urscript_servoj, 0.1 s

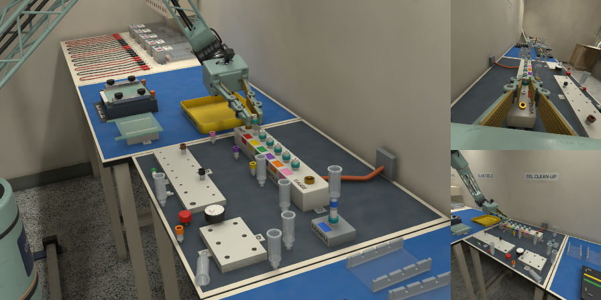R joints -19 49 101 -65 85 -27, 776 -61 102, 0 -96 -29, -100 1 -2, 18. Torso joints 21. Base. Camera 307 -1204 600, 29 85 -44, 93 -35 -7
servoj([-0.3373, 0.8475, 1.7684, -1.1315, 1.4782, -0.4752])
rq_move(229)
set_torso([0.021])
set_base([0.000, 0.000, 0.0000])

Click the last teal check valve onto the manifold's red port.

servoj([-0.3421, 0.8712, 1.7702, -1.1496, 1.4861, -0.4652])
rq_move(255)
set_base([0.000, 0.000, -0.0001])
